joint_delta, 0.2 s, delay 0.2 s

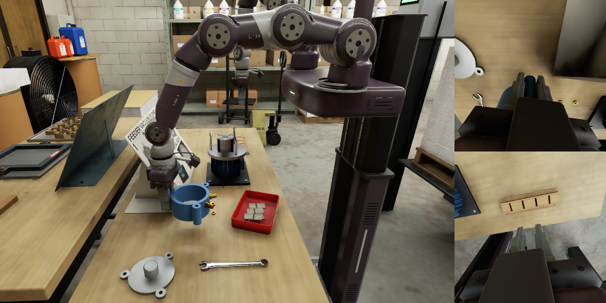R joints 46 39 7 129 3 5 -49, 272 -404 231, 0 0 -100, 1 -100 0, 20. L joints 4 77 6 69 0 28 -14, 532 222 82, -1 0 -100, -17 -99 0, 23. Torso joints 890. Base. Camera 374 893 534, -2 -92 -40, -100 3 -1

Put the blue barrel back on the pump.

R500500500500500499499500 L416356526630504502601477 B500500500
